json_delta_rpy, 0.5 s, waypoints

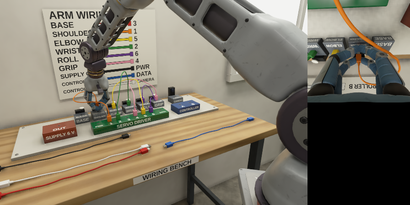R 930 -403 76, 22 -26 -94, 77 64 0, 0, tips 18 -4 145, 18 5 145, -18 12 146, -18 -13 145. Camera 481 345 376, 24 -91 -34, -97 -24 -4

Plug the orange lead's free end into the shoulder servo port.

{"arm": {"position": {"x": 0.1, "y": 1.0, "z": -11.2}, "rotation": {"roll": 0.4, "pitch": 0.4, "yaw": -0.5}, "thumb": {"thumb_x": 0.0, "thumb_y": 24.8, "thumb_z": -16.8}, "index": {"index_x": 0.0, "index_y": -37.4, "index_z": -29.3}, "middle": {"middle_x": 0.0, "middle_y": -38.9, "middle_z": -26.6}, "ring": {"ring_x": 0.0, "ring_y": 38.8, "ring_z": -25.9}}}
